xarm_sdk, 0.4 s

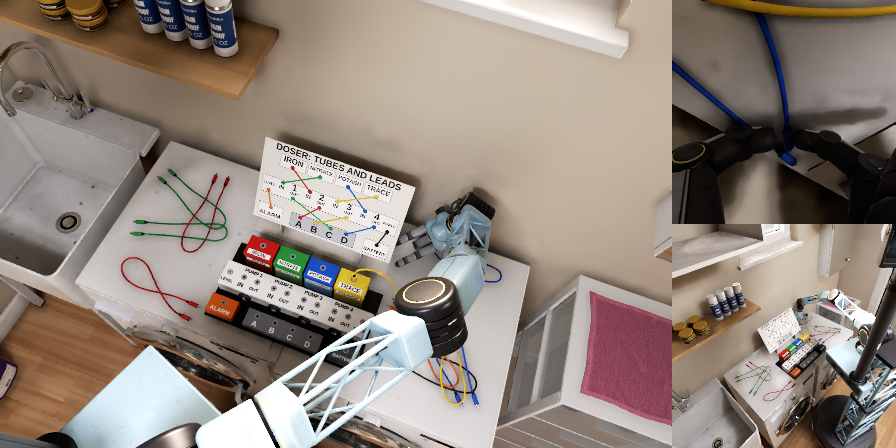R 931 22 7, -1 26 -97, -90 42 12, 15, tips 0 -20 157, 30 125 157, 0 18 160, -30 125 157. Base. Camera 169 -161 1401, 39 28 -88, 64 -76 5
arm.set_servo_cartesian([931.0, 22.2, 7.1, 172.7, 13.2, -116.5])
arm.set_gripper_position(82)
arm.move_thumb(0.0, -19.6, 157.3)
arm.move_index(30.3, 124.8, 156.8)
arm.move_middle(0.0, 18.5, 160.1)
arm.move_ring(-30.3, 124.8, 157.0)
base.move(0.0, 0.0, 0.0)

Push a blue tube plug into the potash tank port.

arm.set_servo_cartesian([930.0, 23.2, 4.3, 172.4, 13.1, -116.4])
arm.set_gripper_position(40)
arm.move_thumb(0.0, -15.5, 158.2)
arm.move_index(30.3, 125.1, 157.3)
arm.move_middle(0.0, 13.5, 160.1)
arm.move_ring(-30.3, 125.0, 156.9)
base.move(0.1, 0.0, 0.0)
